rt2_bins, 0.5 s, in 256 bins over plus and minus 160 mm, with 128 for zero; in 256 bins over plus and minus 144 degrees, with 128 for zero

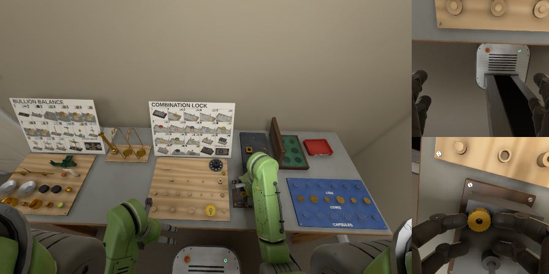R 361 -169 71, 0 0 -100, 97 26 0, 26, tips 19 -21 130, 18 21 131, -18 21 131, -18 -21 131. L 188 187 121, 0 0 -100, 0 -100 0, 126, tips 18 74 147, 18 -74 147, -18 -74 147, -18 74 147. Base. Camera 106 2 803, 61 1 -79, 2 -100 0

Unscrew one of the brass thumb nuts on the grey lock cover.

0 126 127 127 128 128 119 202 128 125 128 128 128 127 128 122 128 128 134 128 128 128 128 128 128 128 0 128 128 128 128 128 128 128 128 128 128 128 128 128 128 128
